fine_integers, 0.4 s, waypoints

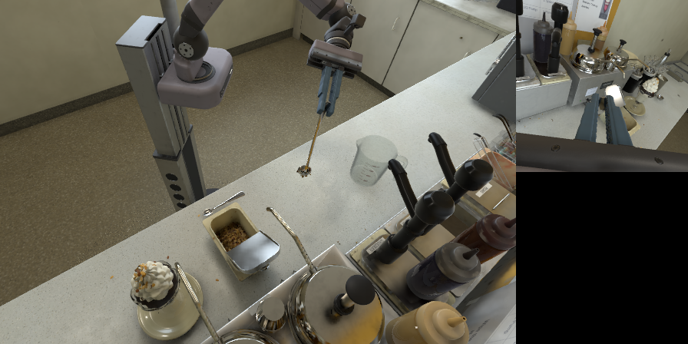R 481 -251 358, -5 -92 -38, -98 -4 21, 12. Camera 402 -811 806, -9 60 -79, 98 17 3
48148,-25066,35770,15809,-13199,8239,1231

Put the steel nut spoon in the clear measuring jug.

57991,-17178,36083,20211,-12248,9761,3
